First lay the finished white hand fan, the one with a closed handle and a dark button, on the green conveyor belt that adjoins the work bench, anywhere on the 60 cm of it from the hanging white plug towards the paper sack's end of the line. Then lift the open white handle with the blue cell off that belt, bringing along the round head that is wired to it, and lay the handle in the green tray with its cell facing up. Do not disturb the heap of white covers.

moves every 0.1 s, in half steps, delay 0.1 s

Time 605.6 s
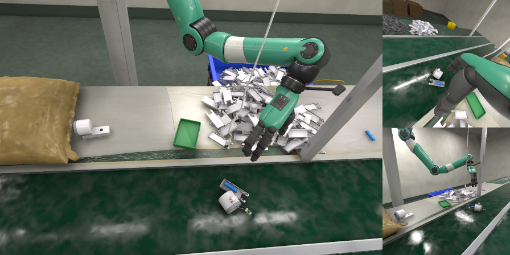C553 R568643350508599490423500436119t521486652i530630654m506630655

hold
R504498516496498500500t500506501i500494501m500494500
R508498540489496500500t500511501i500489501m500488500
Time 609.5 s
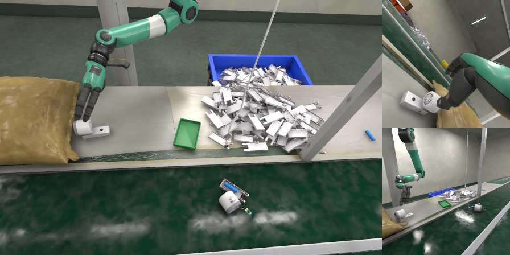C553 R418663390465577446517449416084t521506653i530610655m506610654

R486512512500500506500
R493508505502500504500
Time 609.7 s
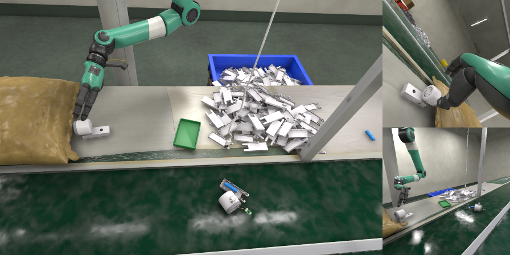C553 R416665391463576446519449416084t521506653i530610655m506610654

R496504502
hold
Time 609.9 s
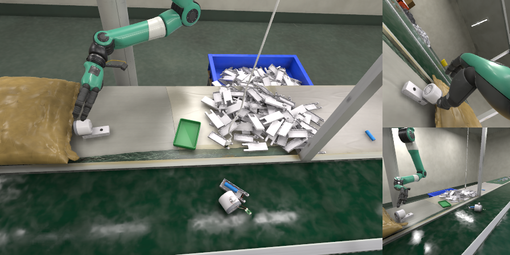C553 R416665392463576446519450416084t521506653i530610655m506610654

hold
R498500501m500499500
R487510501500498500500t500504500i500496500m500495500
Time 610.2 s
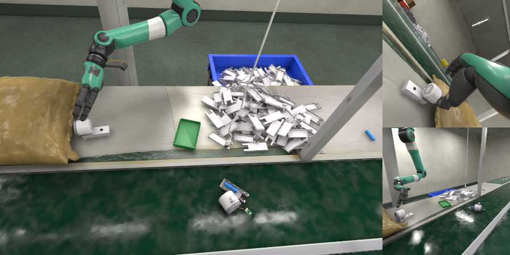C553 R416665392463576446519450416084t521506653i530610655m506610654

R478524500
R482538494500498500500t500504500i500496500m500495500
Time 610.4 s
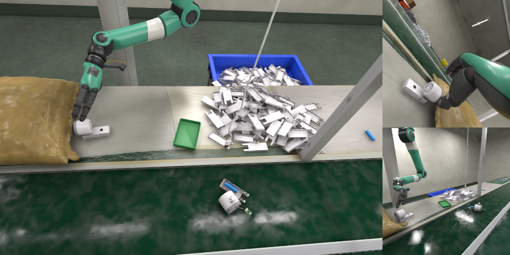C553 R413668392463576446520450416078t521508653i530607655m506607654

R490546487i500499500m500499500
R499546481t500512500i500493500m500496500
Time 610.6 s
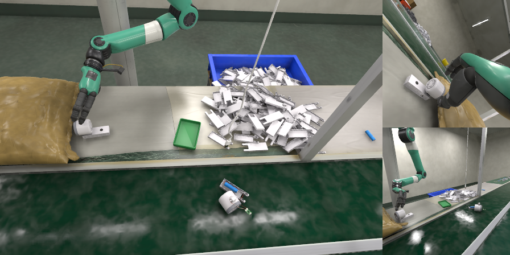C553 R412673390463576446520450416075t521510653i530606655m506605654

R503542481t500500499i500500499m500499500
R505536485t500509500i500493500m500496500
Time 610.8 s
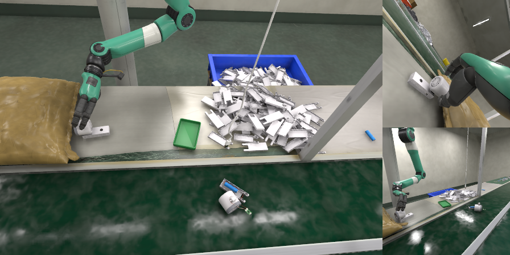C553 R413678388463576446520450416067t522516653i530602655m506603654

R504528488t500496500i500502500m500501500
R503516492
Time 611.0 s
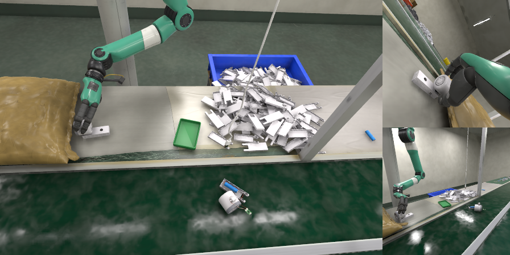C553 R413681387463576446520450416065t522517653i530601655m506602654

hold
hold
